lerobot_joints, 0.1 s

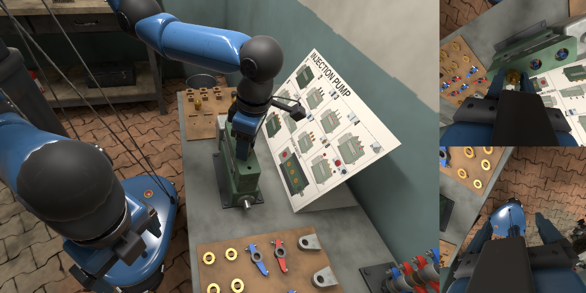R joints 30 -8 121 0 -113 0, 332 -360 182, 0 0 -100, -50 -87 0, 94. L joints -36 33 65 0 -98 -166, 526 -103 180, 0 0 -100, 37 93 0, 37. Torso joints 795. Base. Camera 476 -474 590, -2 67 -74, 100 7 3
{"right_j1.pos": 29.8, "right_j2.pos": -8.3, "right_j3.pos": 121.3, "right_j4.pos": 0.1, "right_j5.pos": -113.0, "right_j6.pos": 0.2, "right_grip.pos": 100, "left_j1.pos": -35.5, "left_j2.pos": 33.0, "left_j3.pos": 65.2, "left_j4.pos": 0.0, "left_j5.pos": -98.3, "left_j6.pos": -166.0, "left_grip.pos": 39, "t1.pos": 795.3, "forward.pos": 0.0, "left.pos": 0.0, "turn_left.pos": 0.0}

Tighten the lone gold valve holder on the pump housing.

{"right_j1.pos": 29.8, "right_j2.pos": -8.3, "right_j3.pos": 121.3, "right_j4.pos": 0.1, "right_j5.pos": -113.1, "right_j6.pos": 0.2, "right_grip.pos": 100, "left_j1.pos": -35.4, "left_j2.pos": 32.9, "left_j3.pos": 65.3, "left_j4.pos": 0.0, "left_j5.pos": -98.3, "left_j6.pos": -157.1, "left_grip.pos": 44, "t1.pos": 795.3, "forward.pos": 0.0, "left.pos": 0.1, "turn_left.pos": 0.0}
